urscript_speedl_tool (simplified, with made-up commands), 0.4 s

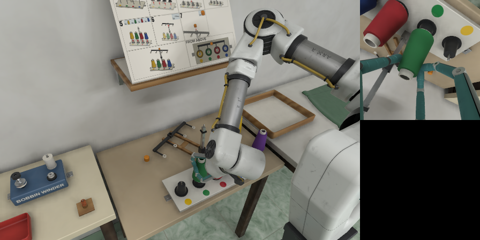R 72 657 552, -34 75 57, -87 -2 -49, 24, tips 0 -45 199, 4 4 199, -3 3 199. Camera 787, 1 63 78, 100 -2 0

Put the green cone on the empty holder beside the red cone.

speedl(in_tool([0.033, -0.003, 0.037, 0.00, 0.00, 0.00]), a=5)
rq_move(205)
set_thumb([0.000, 0.000, 0.000])
set_index([0.000, 0.000, 0.000])
set_middle([0.000, 0.000, 0.000])
